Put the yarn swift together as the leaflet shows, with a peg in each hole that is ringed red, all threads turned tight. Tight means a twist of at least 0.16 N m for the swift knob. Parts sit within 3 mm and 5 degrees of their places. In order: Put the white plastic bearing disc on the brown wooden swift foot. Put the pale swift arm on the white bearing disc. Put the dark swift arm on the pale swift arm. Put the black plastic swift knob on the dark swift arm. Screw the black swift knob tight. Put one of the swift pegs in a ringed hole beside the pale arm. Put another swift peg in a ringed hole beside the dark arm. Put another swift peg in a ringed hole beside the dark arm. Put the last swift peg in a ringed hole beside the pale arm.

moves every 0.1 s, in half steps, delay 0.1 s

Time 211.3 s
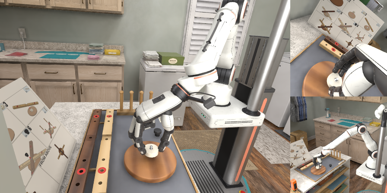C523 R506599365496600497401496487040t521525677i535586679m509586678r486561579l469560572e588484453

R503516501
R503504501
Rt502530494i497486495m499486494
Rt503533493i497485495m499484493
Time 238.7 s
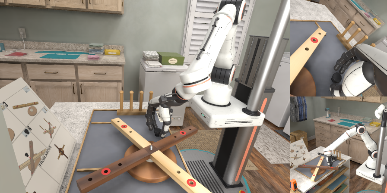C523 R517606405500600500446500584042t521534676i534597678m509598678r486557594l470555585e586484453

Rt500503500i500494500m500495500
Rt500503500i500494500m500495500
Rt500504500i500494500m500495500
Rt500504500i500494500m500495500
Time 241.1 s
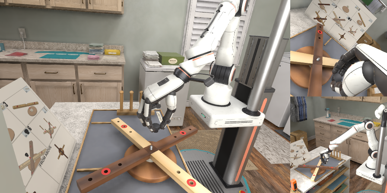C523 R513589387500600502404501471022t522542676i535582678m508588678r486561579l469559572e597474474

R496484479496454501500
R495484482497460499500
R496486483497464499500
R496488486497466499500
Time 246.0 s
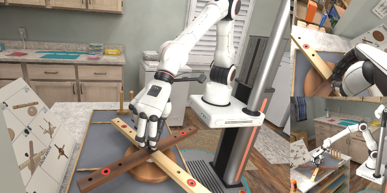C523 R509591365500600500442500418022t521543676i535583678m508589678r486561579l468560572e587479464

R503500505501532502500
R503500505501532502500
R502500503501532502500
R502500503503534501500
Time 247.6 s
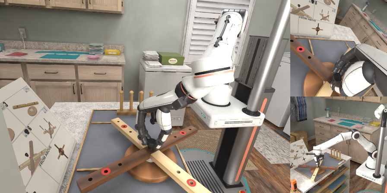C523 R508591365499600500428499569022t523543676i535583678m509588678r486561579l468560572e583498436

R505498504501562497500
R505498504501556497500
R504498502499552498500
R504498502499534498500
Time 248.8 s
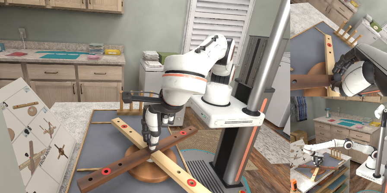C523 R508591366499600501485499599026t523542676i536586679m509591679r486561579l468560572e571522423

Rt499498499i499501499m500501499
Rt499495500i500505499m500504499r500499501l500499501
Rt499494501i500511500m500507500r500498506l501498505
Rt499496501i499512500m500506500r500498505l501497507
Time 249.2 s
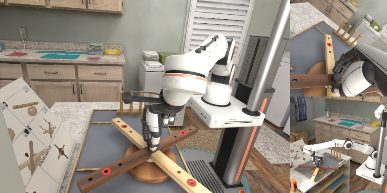C523 R508591366500600501485499599036t522537676i535592678m509595678r486560581l468559574e571522423

Ri498507500m500502500r500498509l502496506
Ri499500500r500500506l501498506
Rr500500505l501499506
R502498503500498500500r500500503
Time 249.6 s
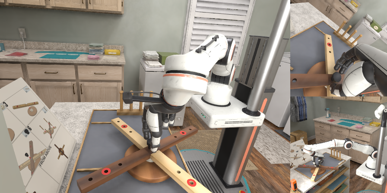C523 R508591366500600501485499599041t521535677i534598678m509598678r486559590l470555582e571522423

R501498504500478500500r500500503
R502498503500456500500r500499502
R504494502498448501500r500499502
R503494501498442501500
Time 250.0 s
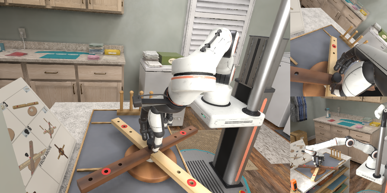C523 R508591366500600501459499591041t521535677i534597678m509597678r486558593l470555585e576511427

R503496501501432502500
R503496501501422502500
R504494502498418501500
R504494502498414501500
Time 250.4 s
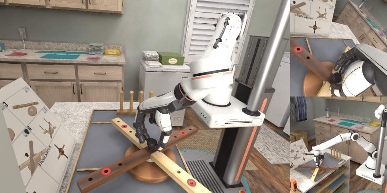C523 R508591365500600502421499562041t521535677i534597678m509597678r486557594l470555585e582499435

R504496502498412501500
R504496502498410501500
R505496504498410501500
R505494504497422502500
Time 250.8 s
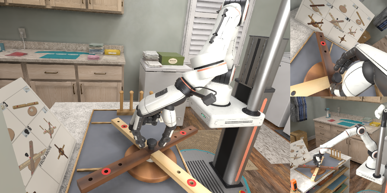C523 R509591365500600502401500490041t521535677i534597678m509597678r486557594l470555585e589483454

R503494505496438501500
R502496503497446499500
R501498504497450499500
R501496504497456499500
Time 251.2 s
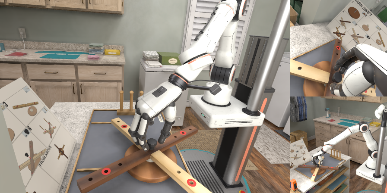C523 R510591365500600502414501448041t521535677i534597678m509597678r486557594l470555585e590480462

R501496504497462499500
R499496503497466499500
R499496503499466498500
R499496503500468500500
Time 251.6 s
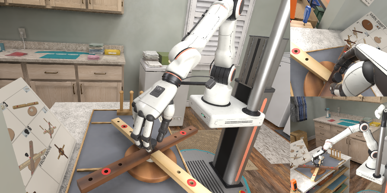C523 R509591366500600501432501427041t521535677i534597678m509597678r486557594l470555585e588479464

R499498503497468499500
R501498504497466499500
R501498504499464498500
R501496502499462498500
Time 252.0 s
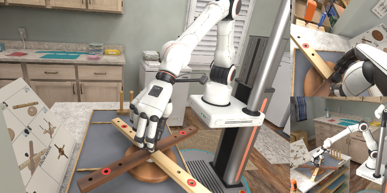C523 R509591366499600501453501412041t521535677i534597678m509597678r486557594l470555585e585480465

R501498502499462498500
R499496503499462498500
R499496503499462498500
R499496503499452498500
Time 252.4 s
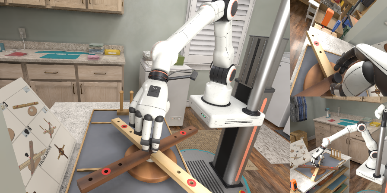C523 R509591366499600501480501402041t521535677i534597678m509597678r486557594l470555585e581482463

R502498503499438498500
R501500504499430498500
R499498506501422497500
R498498504501414497500
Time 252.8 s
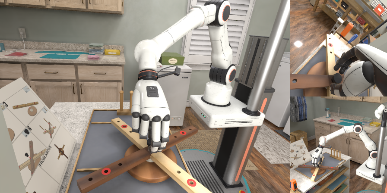C523 R509591366498600501524501403041t521535677i534597678m509597678r486557594l470555585e574487460

R499498503502414496500
R501500504502420496500
R499500506502424496500
R499500503503446498500
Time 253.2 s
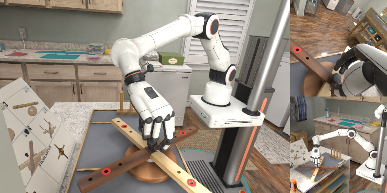C523 R509591367498600499581501442041t521535677i534597678m509597678r486557594l470555585e558505447

hold
R504498502503496498500
hold
hold
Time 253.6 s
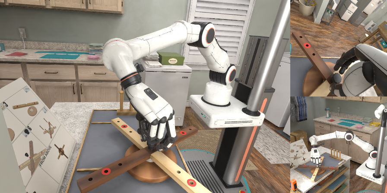C523 R509591366499600500587501451041t521535677i534597678m509597678r486557594l470555585e556509445

Rt500501500i500499500m500499500
R501496504499500498500t500505500i500495500m500495500
Ri500495500
R501498504t500505500i500494500m500495500
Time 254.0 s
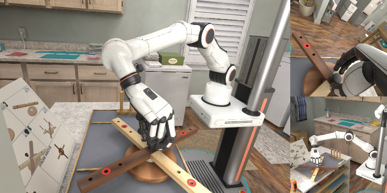C523 R509591367500600500587500451035t522538677i534594678m509594678r486557594l470555585e556510445

Rt500504500i500494500m500495500
Rt500504500i500494500m500495500
Rt500499500i500494500m500499500
Ri500494500
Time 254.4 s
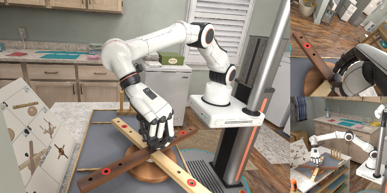C523 R509591367500600500587500451027t522541677i534587678m509590678r486557594l470555585e556510445

Rt500503499i500499499m500498499
R502498503500506500500t501515497i499495498m500493498r500500498l500500498
R502498503500532500500t502524494i498492497m500489496r500500496l501500496
R503498501500562500500t502526492i498489496m499488495r500500496l501501496
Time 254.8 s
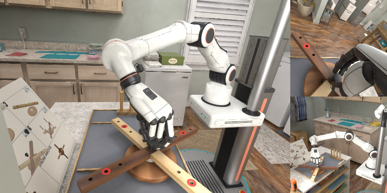C523 R509591367500600501582500442024t521543677i534585678m509590678r486557592l470555583e557507447

R503498501498578501500t503529490i497487495m499485494r500500496l501501496
R504498502498582501500t503532489i497486495m499484493r500500496l501501496
R503496501497586502500t504533488i497485495m500483493r500500496
R503496501497584502500r500501496l500501497
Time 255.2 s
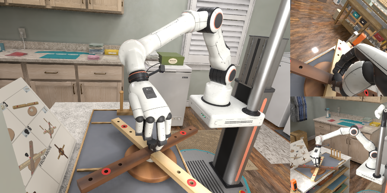C523 R509591366501600502540501409022t521543676i534584678m508589678r486557587l470557578e565495454

R503496501497580502500r499501496l500501497
R503496501498570504500m499483493r499501496l500501497
R504496502498556504500
R502498503499548503500r500502497l500501498
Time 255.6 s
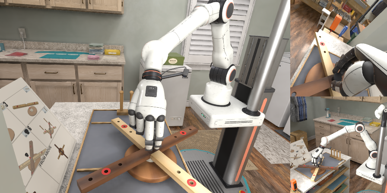C523 R509591366501600500481500402022t521544676i534585678m509590678r486558582l470558574e580483463

R502498503501544502500
R502498503501544502500
R502498503499538503500r499502499l500501499
R502498503501534502500
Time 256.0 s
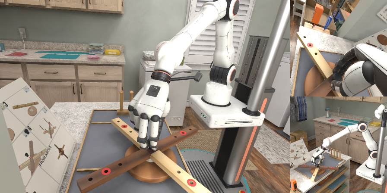C523 R509591366501600500451500413022t522544676i534585678m509590678r486560580l469559573e585480465

R502498503501534502500
R502498503501534502500
R501498504501532502500
R501498504503534501500
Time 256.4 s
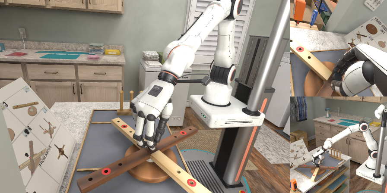C523 R509591366501600499431500428022t522544676i534585678m509590678r485561579l469560572e588479465

R501498504503536501500
R501498504501540502500
R501498504501542502500
R501498504503542501500
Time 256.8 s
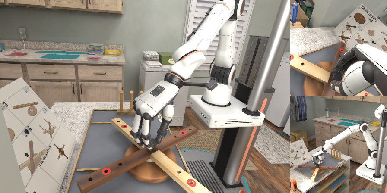C523 R509591365501600499413500451022t522544676i534585678m509590678r485561579l469560572e590479462

R501498504503544501500
R501498504503560501500
R498496504502580499500
R498496504503590501500t502531489
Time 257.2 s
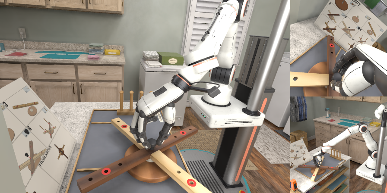C523 R509591365501600499401501487022t523544676i534585678m509590678r485561579l469560572e590481458

R501496504503590501500
R501496504502588499500
R501496504502586499500
R501496504503582498500
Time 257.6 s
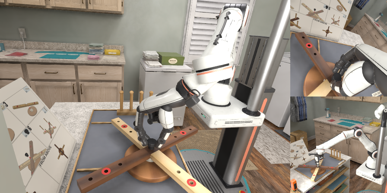C523 R508591366500600499420500560022t523544676i534585678m509589678r485561579l469560572e584495439

R501496504503576498500
R502496506501570497500
R503496505501560497500
R503496505501534497500
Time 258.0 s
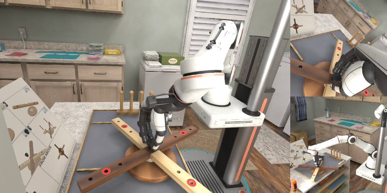C523 R508591366500600500462500592022t523544676i534585678m509589678r485561579l469560572e576511427

hold
Rt500532489
hold
Rt500521494i498490497m499489496
Rt500505499i499498499m500497499
Rt500499500i500501500m500501500
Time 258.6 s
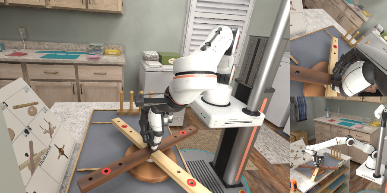C523 R508591366500600500466500594024t523542677i534586678m509590678r485561579l469560572e575513426

Rt500499500i500502500m500501500
Rt500499500i500502500m500502500
Rt500498500i500502500m500502500
Rt499494499i499509499m500506499r500499502l500499502
Rt499493499i499511499r501495505l502496504
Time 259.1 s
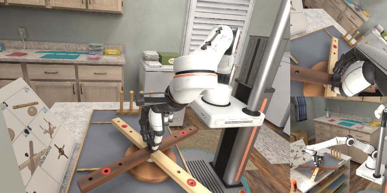C523 R508591366500600500466500594030t523540677i535589678m509592678r485561580l468560572e575513427

Rt499496500i499508500m500504500r500497508l501498505
Ri500502500r500499505l501498508
Rt499501500r500500504
R501500502t499501500r500500503l501499506
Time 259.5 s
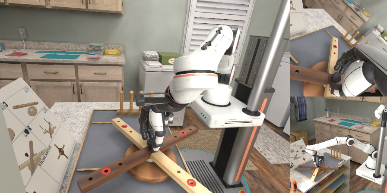C523 R508591366501600500465500594042t522535677i534598678m509597678r486557587l469556580e575513427

R501500502500492500500r500500503l501500503
R501498502500464500500r500500503
R502496503500438500500r500500503l500500501
R504494502498426501500r500500503
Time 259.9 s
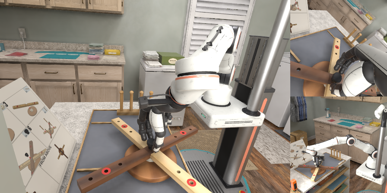C523 R508592366501600501449500586041t521536677i534598678m509598678r486557591l470556584e579505431

R506494501499420503500
R506494501499416503500
R504496502497414502500
R504496502497412502500
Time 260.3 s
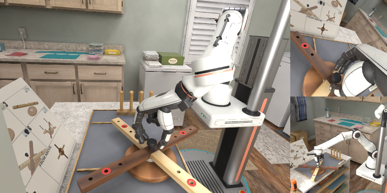C523 R508591366501600501409500541041t521536677i534598678m509598678r486557593l469556584e587489445

R504496502498408501500
R504496502497408499500
R502494503496422501500
R502494503496442501500
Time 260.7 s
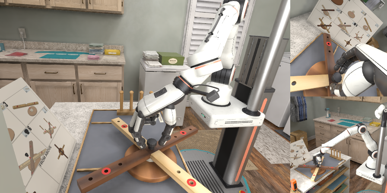C523 R509592366501600502402501481041t521536677i534598678m509598678r486557593l469556584e589482456

R502496503497456499500
R502498503497462499500
R501496504497460499500
R501496504497462499500
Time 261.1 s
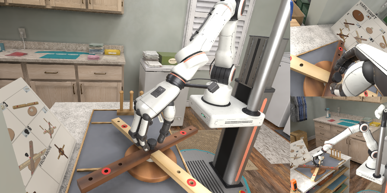C523 R509591366501600501416501446041t521536677i534598678m509598678r486557593l469556584e589480462

R499496503497466499500
R501496502497468499500
R501496502497466499500
R499496503497466499500
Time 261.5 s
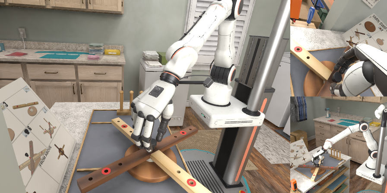C523 R509591366500600501436501423041t521536677i534598678m509598678r486557593l469556584e587479465

R501496502499468498500
R501498502499466498500
R502498503499460498500
R499496503499458498500
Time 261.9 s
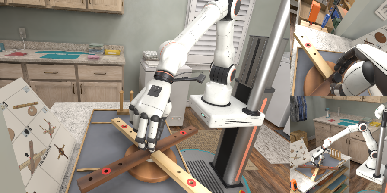C523 R509591366500600501459501409041t521536677i534598678m509598678r486557593l469556584e584481464

R501496502497456499500
R501498502496454498500
R499498503498444497500
R501498504501430497500
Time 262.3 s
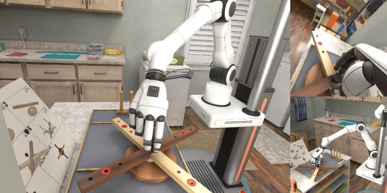C523 R510591366499600500493500400041t521536677i534598678m509598678r486557593l469556584e577484462

R501498504501424497500
R501498504501418497500
R498498504501414497500
R498498504501418497500
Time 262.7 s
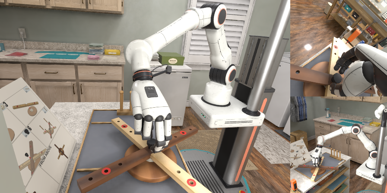C523 R509591366499600500551500414041t521536677i534598678m509598678r486557593l469556584e564496453

R501500504502422496500
R502500503503440498500
R501500502503470498500
hold
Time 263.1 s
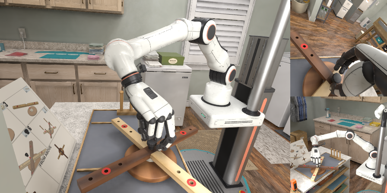C523 R509591367499600499585500448041t521536677i534598678m509598678r486557594l469556584e557507446

hold
R501498502502500499500
hold
hold
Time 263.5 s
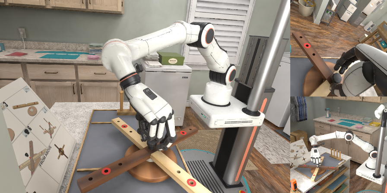C523 R509591367500600500587500451041t521536677i534598678m509598678r486557594l469556584e556510445

Rt500505500i500497501m500495500
R502498503
Ri500496500m500495500
Rt500504500i500493500m500495500
